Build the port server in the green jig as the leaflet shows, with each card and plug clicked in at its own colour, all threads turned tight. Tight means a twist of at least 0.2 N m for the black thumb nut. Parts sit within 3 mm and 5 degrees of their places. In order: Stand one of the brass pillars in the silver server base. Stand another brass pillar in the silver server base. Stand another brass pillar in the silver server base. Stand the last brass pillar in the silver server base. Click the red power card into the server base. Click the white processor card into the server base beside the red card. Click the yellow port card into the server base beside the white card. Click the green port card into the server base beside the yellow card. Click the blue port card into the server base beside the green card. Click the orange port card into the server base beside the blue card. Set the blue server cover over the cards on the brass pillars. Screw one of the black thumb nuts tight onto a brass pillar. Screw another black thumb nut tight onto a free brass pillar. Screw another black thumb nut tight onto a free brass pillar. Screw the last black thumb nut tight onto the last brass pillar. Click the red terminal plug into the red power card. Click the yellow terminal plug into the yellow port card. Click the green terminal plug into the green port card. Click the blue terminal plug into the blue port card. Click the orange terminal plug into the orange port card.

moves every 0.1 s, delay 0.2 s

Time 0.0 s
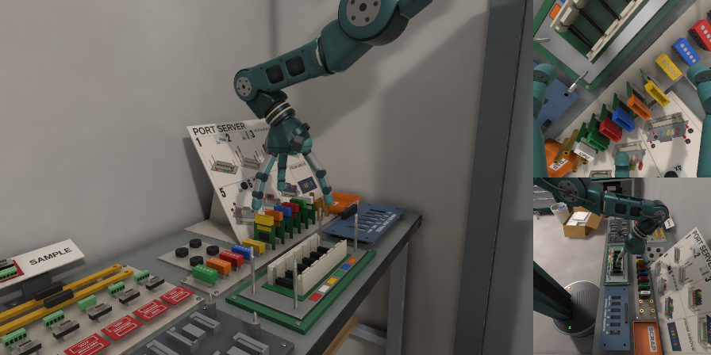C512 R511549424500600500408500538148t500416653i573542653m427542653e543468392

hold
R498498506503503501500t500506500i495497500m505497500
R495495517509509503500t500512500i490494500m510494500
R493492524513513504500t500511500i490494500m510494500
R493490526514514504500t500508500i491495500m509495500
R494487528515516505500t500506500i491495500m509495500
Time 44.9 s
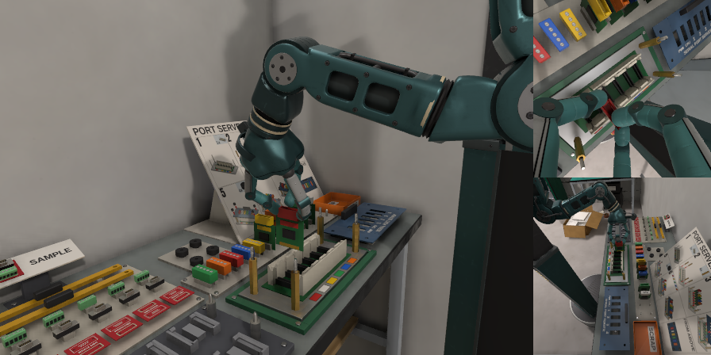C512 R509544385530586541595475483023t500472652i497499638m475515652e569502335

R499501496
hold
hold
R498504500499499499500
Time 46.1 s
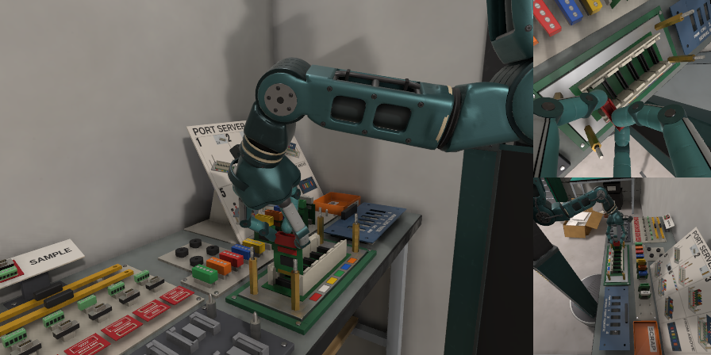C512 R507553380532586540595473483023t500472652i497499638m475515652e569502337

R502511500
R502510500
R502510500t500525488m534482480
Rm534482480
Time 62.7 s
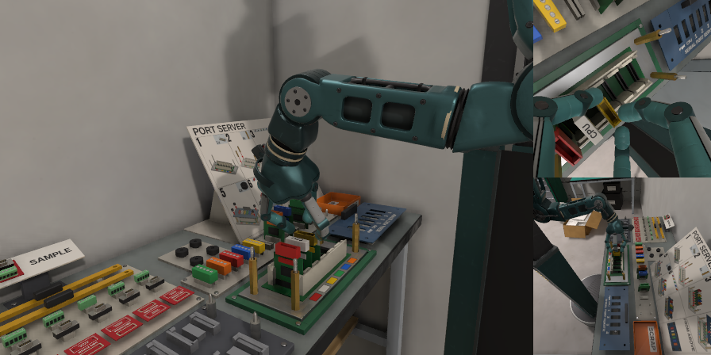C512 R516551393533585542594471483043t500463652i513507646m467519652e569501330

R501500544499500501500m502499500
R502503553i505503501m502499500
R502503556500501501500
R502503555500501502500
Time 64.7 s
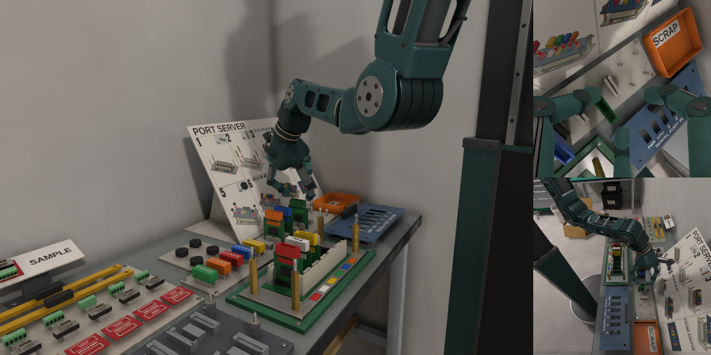C512 R520555454530587540595475483056t500464653i531518652m468518652e543500366

R500504500t500512500i490494500m510494500
R500501500t500513500i490494500m510494500
Rt500499499i491495500m499500499
Rt500511495i491495496m514492494
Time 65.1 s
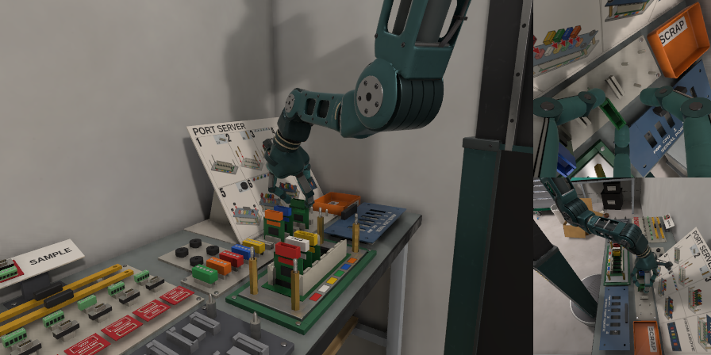C512 R520558454530587540595475483042t500471654i524514652m472516653e543500366

Rt500522490i481489488m527485486
R500499500t500529486i476486481m535480479
R500491500i482490487
R500480500i494496496
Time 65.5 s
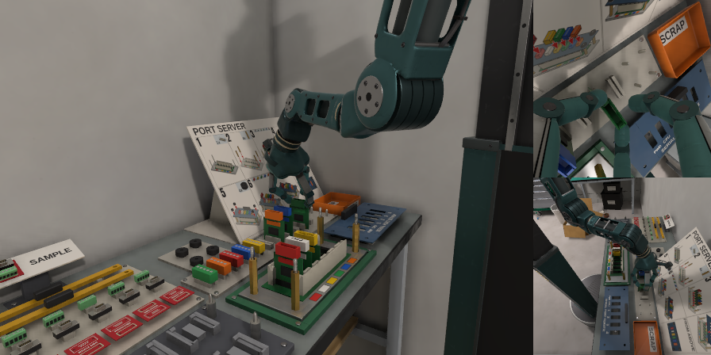C512 R520558454530587540595475483027t500473653i507504645m473515652e543500366

R500468499i502501504
R500461496t500526487
R500461488i502501502
R501467479i500500499
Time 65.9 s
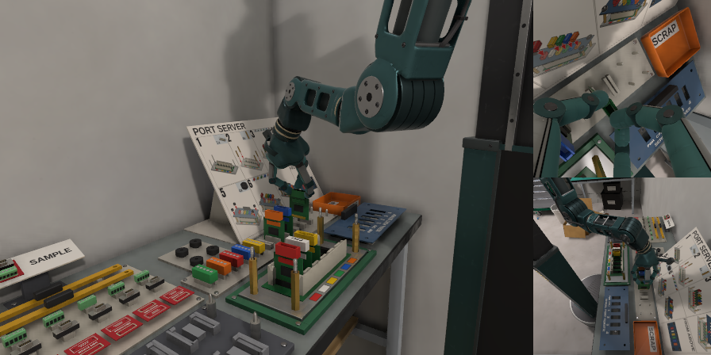C512 R520548453530587540595475483024t500474652i497498639m473516652e543500365

R502476469
R502484461
R502492452
R503498446
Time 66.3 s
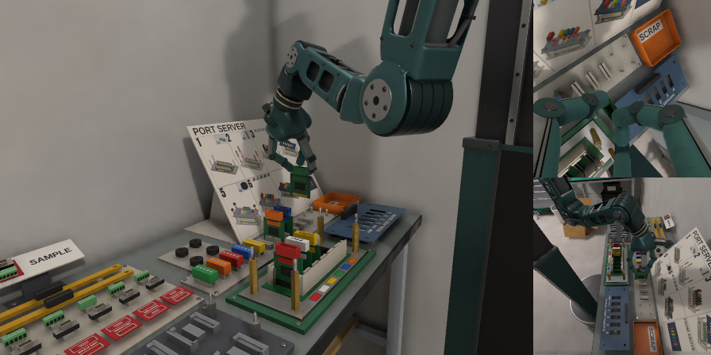C512 R520535443529587540595475483023t500474652i497499638m473516652e545502357

R503500444
R503501444
R503502446
R502503450
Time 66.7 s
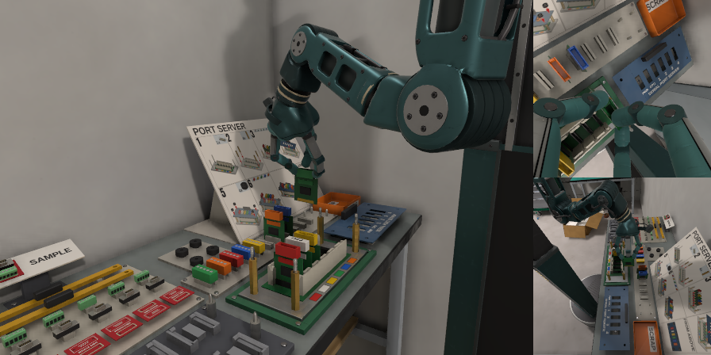C512 R521534419530587540595475483023t500474652i497498638m473516652e554504338

R502512463
R501522478m535481479
R500526490m535481479
R500524497m535482479
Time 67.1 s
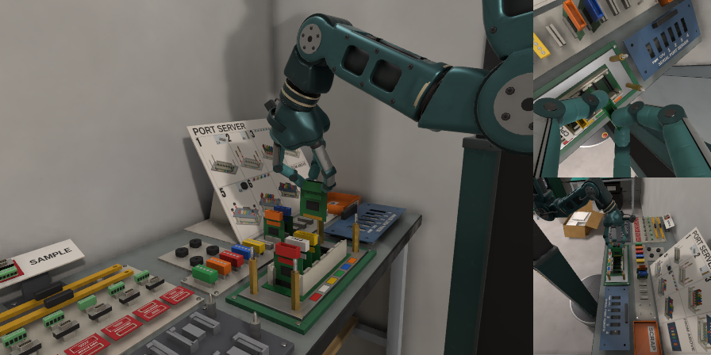C512 R521537400530587540595475483023t500474652i497498638m473516652e566502328

R500514500m535482479
Rm535482479
Rm535482479
R500500500m535482479
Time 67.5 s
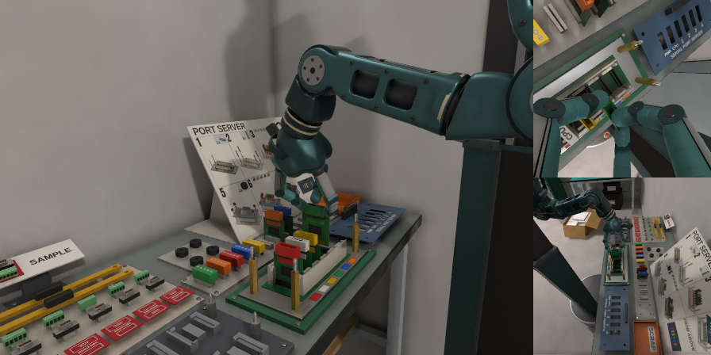C512 R521545398530587540595475483023t500474652i497498638m473516652e567501326

Rm535482479
R498504501499498498500m535482479
R496508501498497497500m535482479
R497511501498498498500m535482479
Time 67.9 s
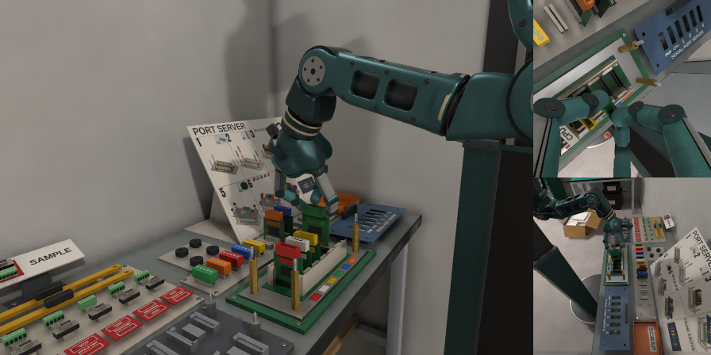C512 R521546398530587540595475483023t500474652i497498638m473516652e567501327

R499513500499499499500m536482479
R500513500m536482479
R501514499m536482479
R501514500m536482479
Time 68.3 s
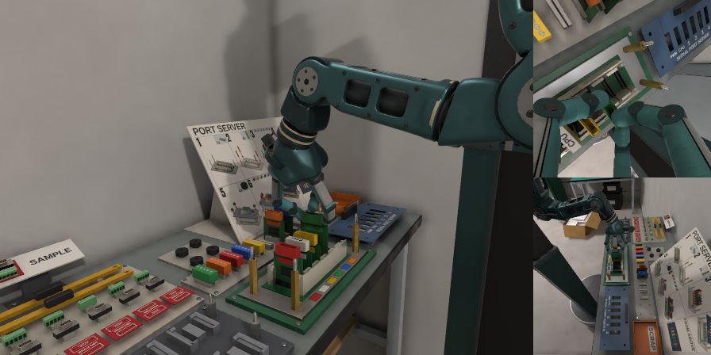C512 R520551399531587539595472486023t500474652i497498638m473516652e566502328

R501514500m536482480
R501512500m536483480
R501511500m536483480
R502511500t500525488m536483479
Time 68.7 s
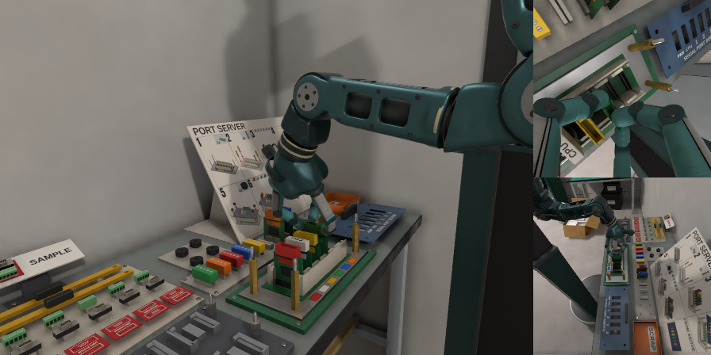C512 R520555399531587539595472486023t500474652i497498638m473516652e566501328

R501510500m536483479
R501508500t500526487m534480480
hold
hold
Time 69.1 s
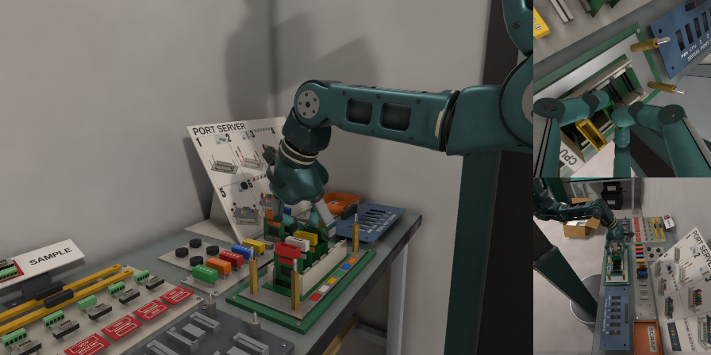C512 R521557399531587539595472487023t500475651i497498638m473516652e566501327

R501502499
R501497499t500520491m527484487
R501497500t500507498m510494497
R501497500t500500499m500500499
R501496499t500499499i501501500m500500499
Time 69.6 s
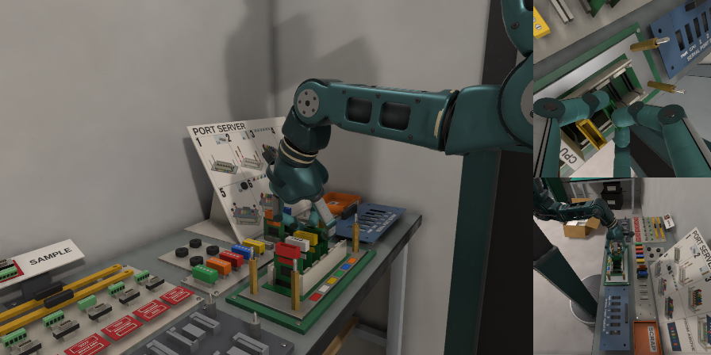C512 R521556399531587539595472487024t500474652i497498638m472516652e566502327

Rt500499499i502501500m499500499
R500496500t500500499i503502501m499501500
R500494500t500496500i509505504m496503500
R500488500t500491500i523513510m493504500
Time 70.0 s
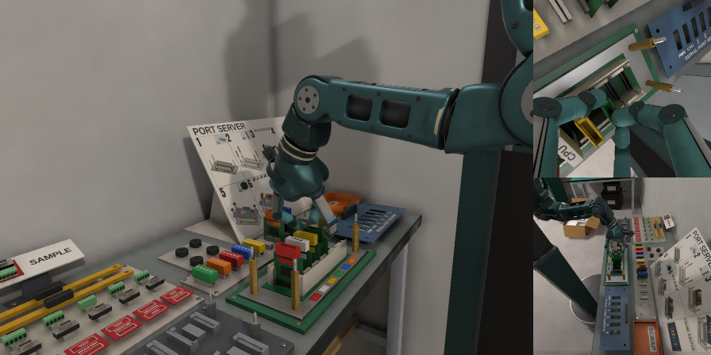C512 R521555399531587539595472486027t500470652i499499638m471517652e566501327

R499484502t500496500i521512510m498501500
R496487512t500497500i520512508m498501500
R493493523501501501500t500500501i513508505m501500501
R489499535i509505503m502499500
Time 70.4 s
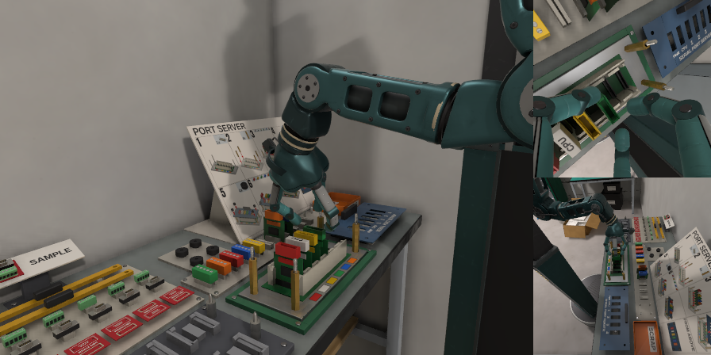C512 R521550400531587539595472486048t500464652i519511648m466520652e564502329

R487503544
R485504548501501501500i503502501m502499500
R485504548
R486503546501501501500
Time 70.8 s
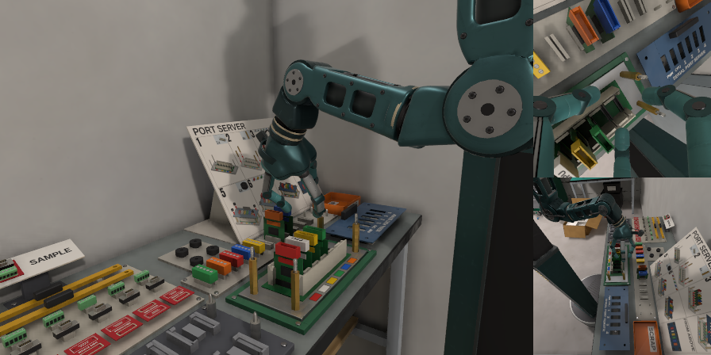C512 R516550416531587539595473485056t500464653i530517652m467519652e553504340

R488503542501501501500
R490502532
R493502522501500501500
R497501511
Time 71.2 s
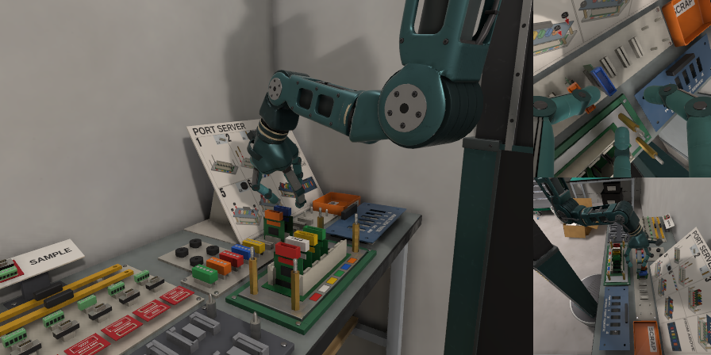C512 R511551436531587540595474483056t500464653i531518653m468518653e544502355

hold
hold
hold
R501507499
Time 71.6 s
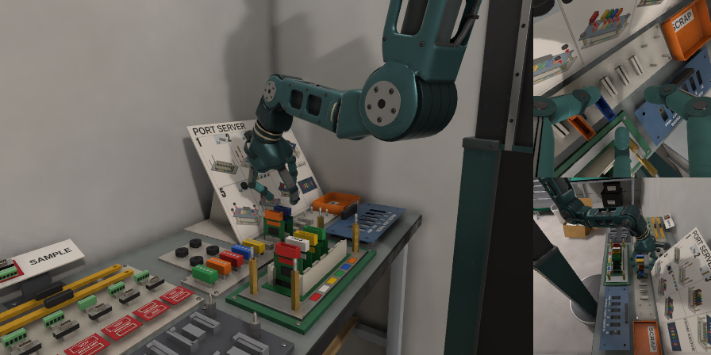C512 R510551440530587540595475483056t500464653i531518653m468518653e543502357

R501514500
R501516500
R500513500t500503500i497498500m503498500
R500508499t500509500i492496500m507496500
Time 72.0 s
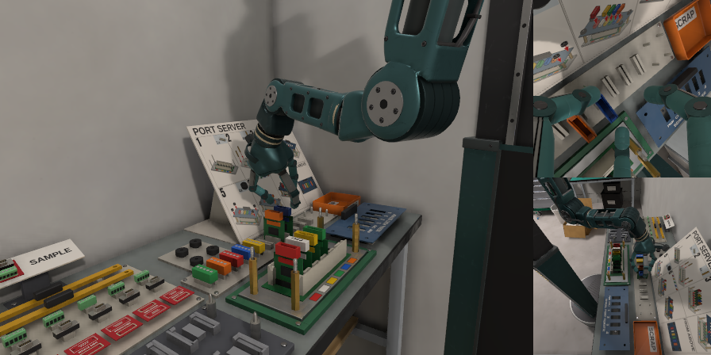C512 R510555440530587540595475483056t500464653i531518653m468518653e543502357

R500503499t500513500i489494500m511494500
R500501500t500513500i489494500m511494500
Rt500505498i495497498m507496498
Rt500515492i485492491m520489489
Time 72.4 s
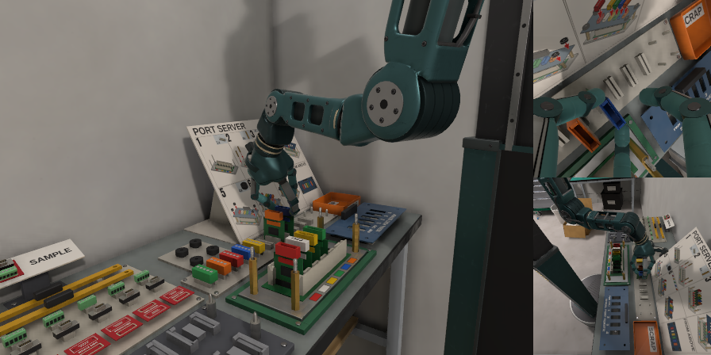C512 R510558440530586540595475483041t500471654i523513653m473516654e543502357

R501501500t500524487i476486483m531482480
Rt500528486i477487484m534481479
Rt500527487i488493492
R500494500i498499500
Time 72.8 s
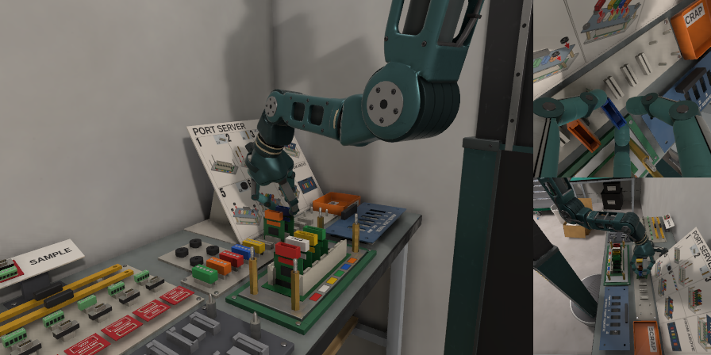C512 R510558440530587540595475483024t500472652i503502641m474515652e543502357

R500485500i503501504
R500474500
R500463499i501500501
R502458496
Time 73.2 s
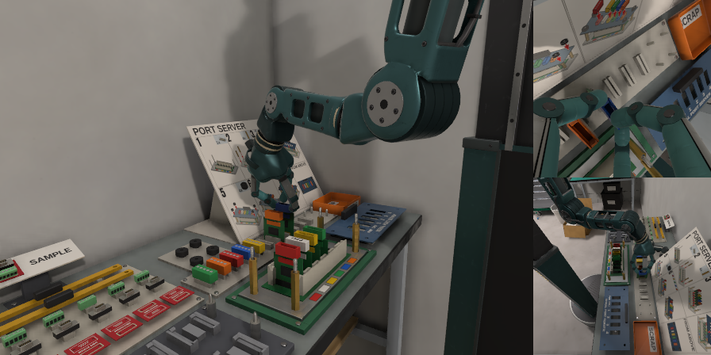C512 R510554440530587540595475483023t500472652i498499639m474515652e543502357

R505462490501500499500
R509473482
R512485474
R516498466501500499500
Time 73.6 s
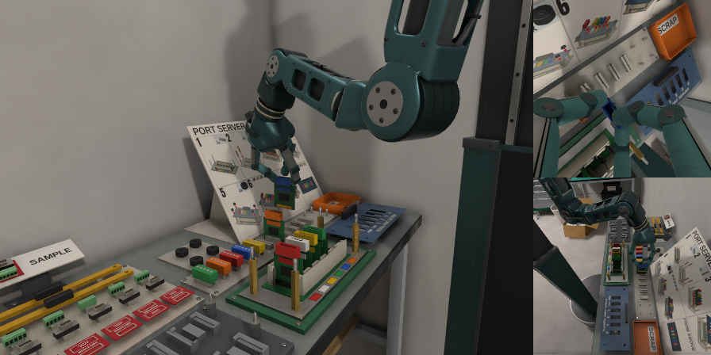C512 R511537437530586541595475483023t500472652i498499639m474515652e544502354

R520510458
R522517455
R522520454501500499500
R519518460
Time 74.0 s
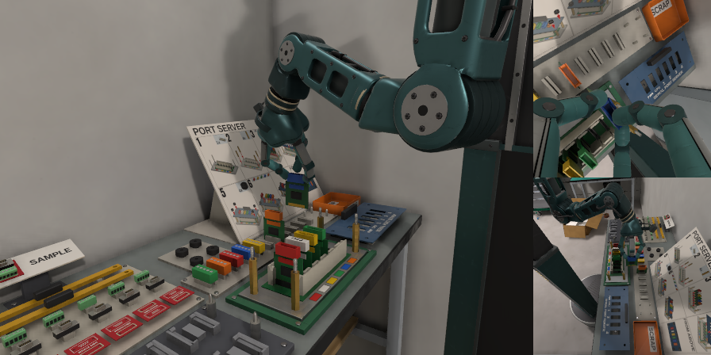C512 R518538420531585542595475483023t500472652i498499639m474515652e554504338

R514513471500500499500
R508508483
hold
hold
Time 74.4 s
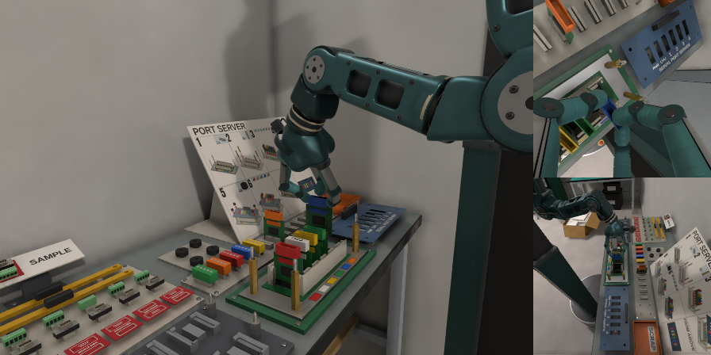C512 R526545405532585543595474483023t500472652i498499639m474515652e565501325

hold
hold
R499504500500500499500
R498509500499500498500
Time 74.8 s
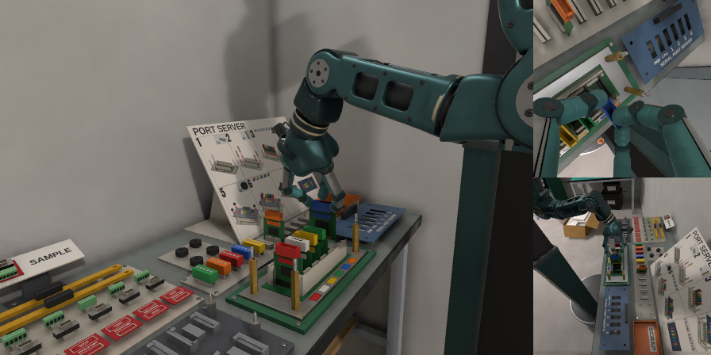C512 R526545404532585543595473483023t500472652i498499639m474515652e565501325

R498512500499500498500
R499513501
R500513501
R501514499
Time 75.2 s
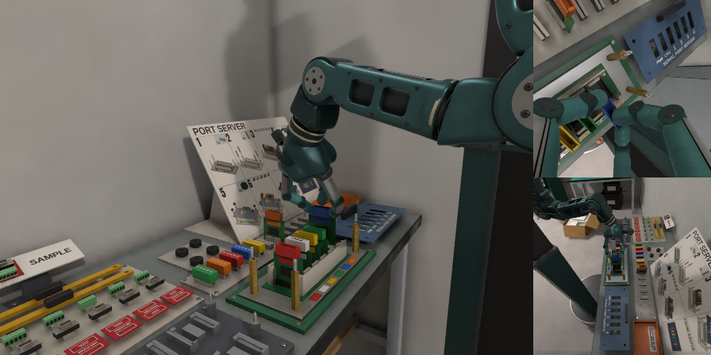C512 R525549404534584542594471483023t500472652i498499639m474515652e564502327

R501513499
R501514499
R501513500
R501511500
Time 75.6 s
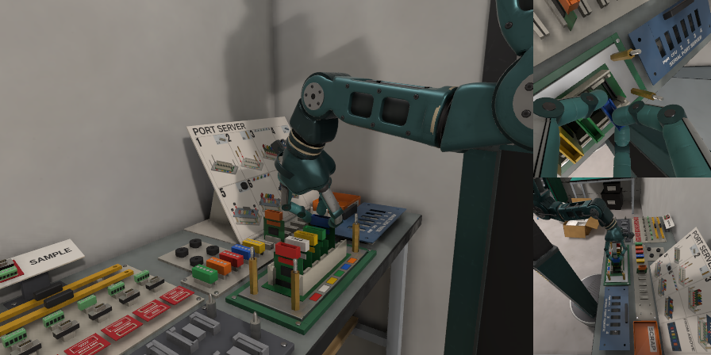C512 R525554404533584542594471483023t500473652i498499639m474515652e565501326

R502510499
R502511499
hold
hold
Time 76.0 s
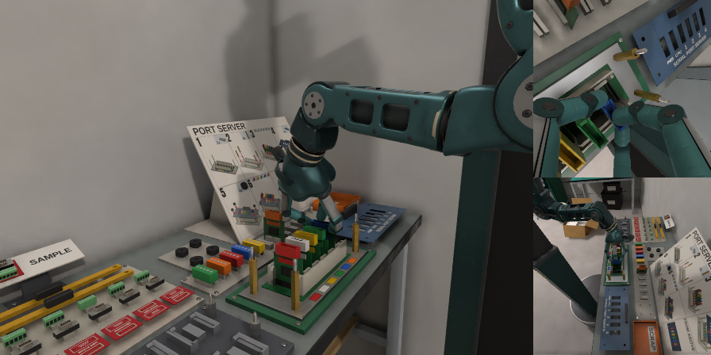C512 R525556404533584543594472483023t500473652i498499639m474515652e565501326

R501502500
R501498500t500519491i499500499m526485487
R501497500t500507498m509495497
R501497500t500500499i501500500m500500501
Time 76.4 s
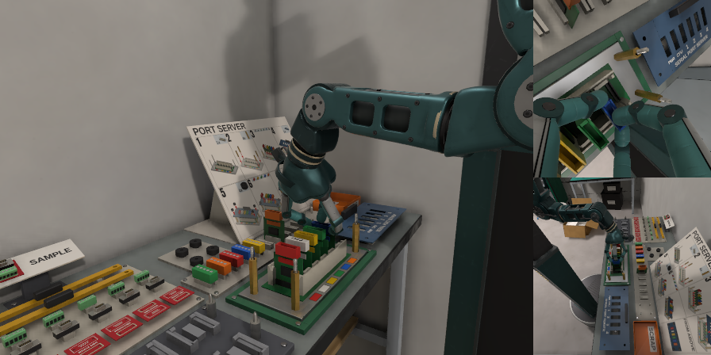C512 R525556405533584542594471483023t500473652i498499639m474515652e565502326

R501497499t500499500i502501501m499500500
R501497499t500499499i503502501m499500499
R500496500t500500499m499501499
R500494500t500496500i509505504m496502500
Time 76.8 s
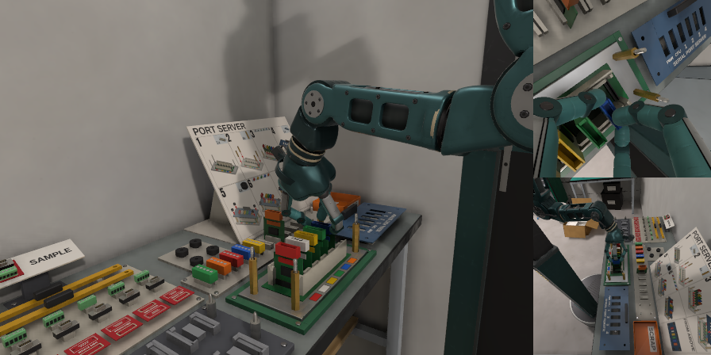C512 R526555404534584542594471483026t500469652i499499639m472516653e565501326

R499486500t500491500i523513509m493504500
R498479502t500496501i521512510m498501500
R492481511500500501500t500497501i520511508m498501500
R484488521499500502500t500501500i512507504m501500500
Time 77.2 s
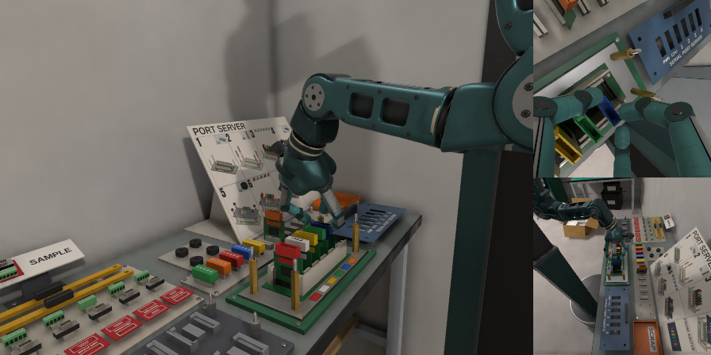C512 R525551405534584542594471483044t500463652i514508646m467519653e564502327

R475499531t500501500i508505502m501499500
R469507540499501501500i505503501
R467510542499501502500
R468510540
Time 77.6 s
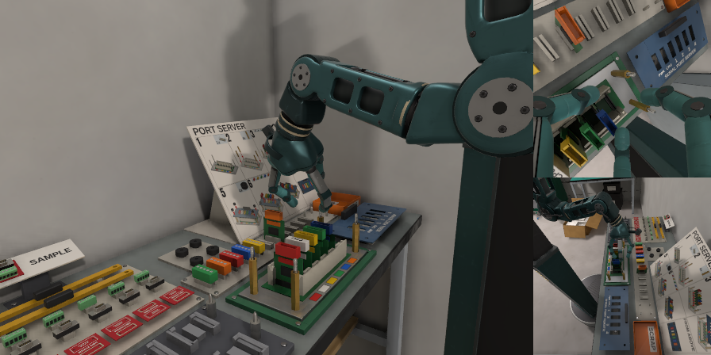C512 R517547415532585541595473483055t500463652i529517652m468519652e554504339

R475507530
R483504520500500502500
R492502510
hold
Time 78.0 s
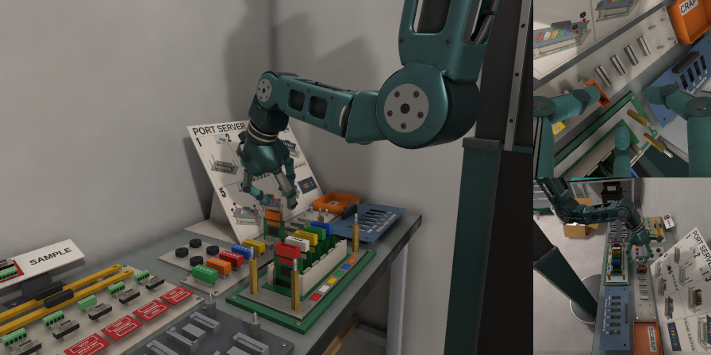C512 R505551431531586540595474482056t500464653i531518652m468518652e543503353

hold
hold
R501507500
R501514500500499500500
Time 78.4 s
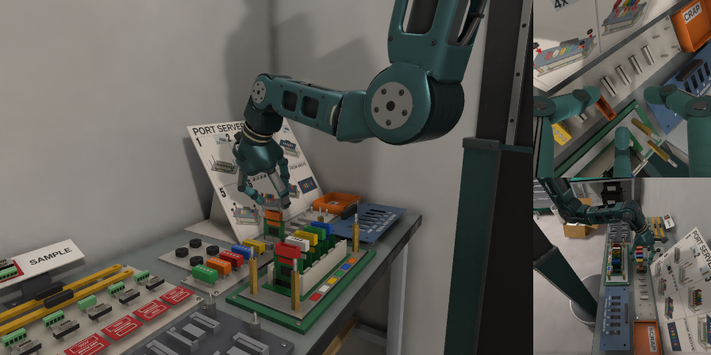C512 R504551432530587540595475482056t500464653i531518652m468518652e543502354

R501516500
R501513499t500503500i498499500m502499500
R501509499t500509500i493496500m507496500
R500504500t500512500i490494500m510494500
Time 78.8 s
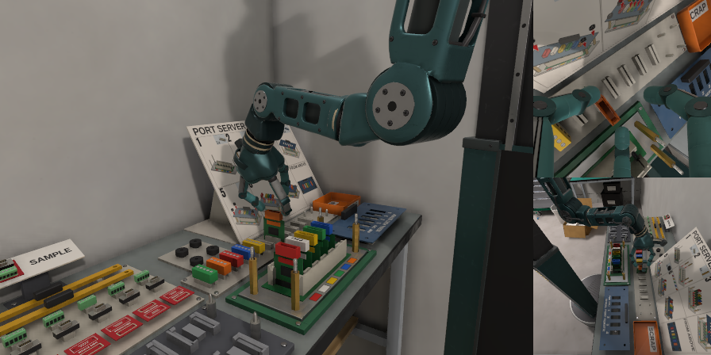C512 R504557433530587540595475483055t500464653i531518652m468518652e543503353

Rt500512500i490494500m510494500
Rt500502499m502499499
Rt500511495i491495495m515492493
Rt500521489i481489487m527485485
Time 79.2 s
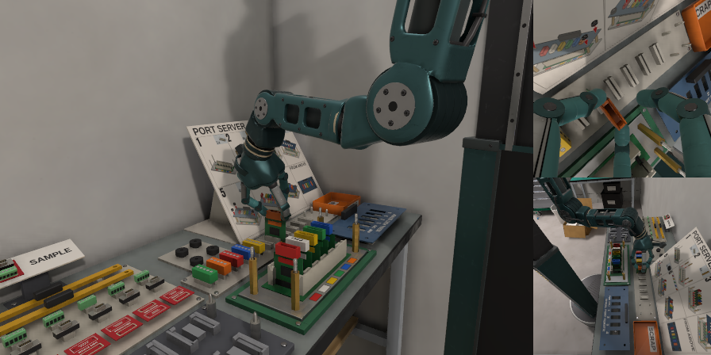C512 R504558432530587540595475483039t500471654i521512652m473516654e543503353

Rt500529486i475485482m535480479
Ri482490487
R500495500t500527487i494496497
R500486500i502501503m533481480
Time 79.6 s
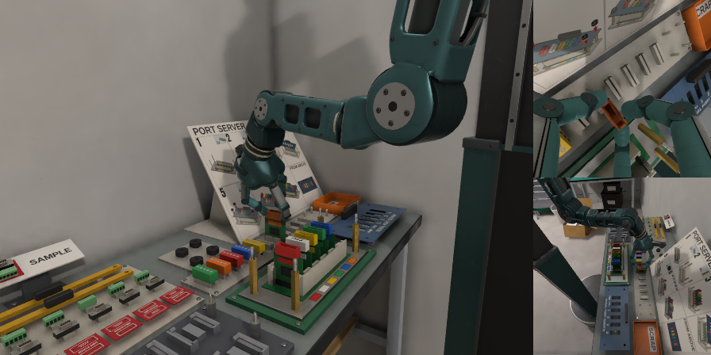C512 R504559432530587540595475483022t500473652i499499638m474515652e543503353

R503477498i503502504
R507471494500500499500
R516473487501500499500i499500500
R526480478501500499500
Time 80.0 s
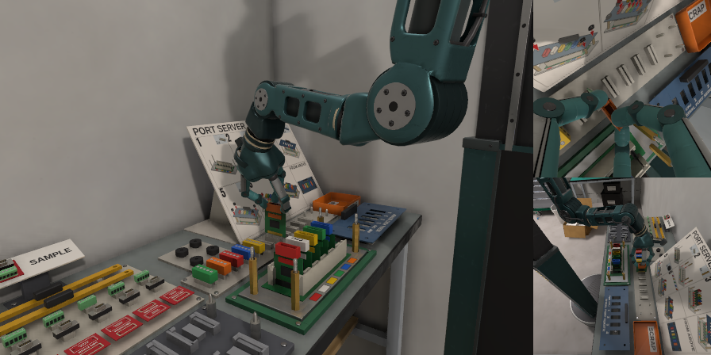C512 R505551432530587540595475483023t500473652i498499639m474515652e544503352

R535487470501500499500
R540491467501500499500
R539495468501500498500
R533497473
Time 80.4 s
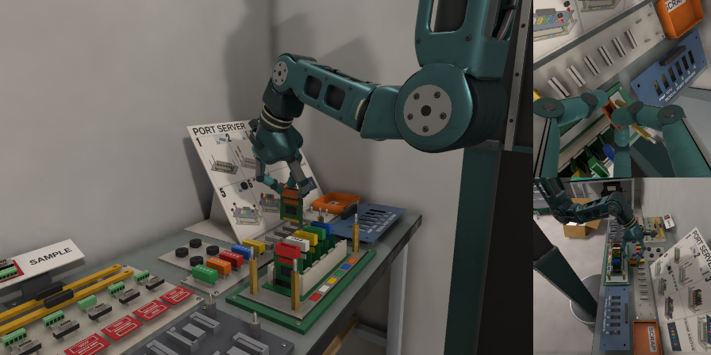C512 R517543421530586542595475483024t500473652i497498639m474515652e554504338

R523502481
R512510491501501499500
R504511497
R500506500
